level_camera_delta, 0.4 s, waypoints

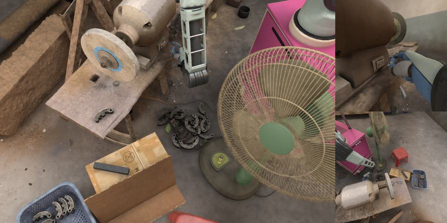R 26 933 831, -65 62 45, 31 -32 90, 0, tips 28 66 79, 24 92 102, 5 34 54, -8 31 49, -19 31 46. Camera 1362, 1 87 50, 100 -1 0

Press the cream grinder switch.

R477527513t500500500i500500500m500500500r500500501l500500500
